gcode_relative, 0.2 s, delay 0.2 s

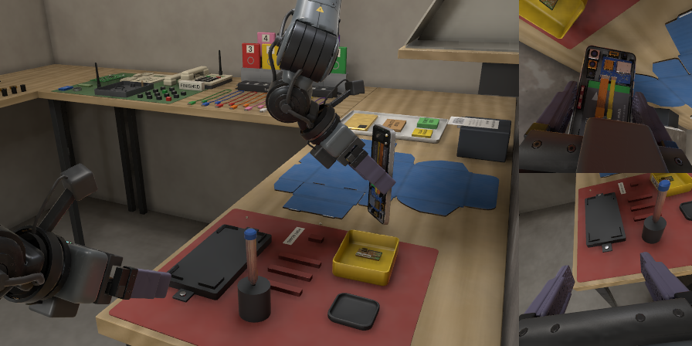R 272 -216 103, 0 82 -57, 100 0 -1, 90. L 463 206 99, 63 34 -70, -57 81 -11, 76. Base. Camera 641 -583 426, -42 83 -37, 89 45 -2

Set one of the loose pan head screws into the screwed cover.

T2 G91 G1 X4.1 Y2.3 Z0.0 A2.8 B-4.7 C-0.1 S65.9
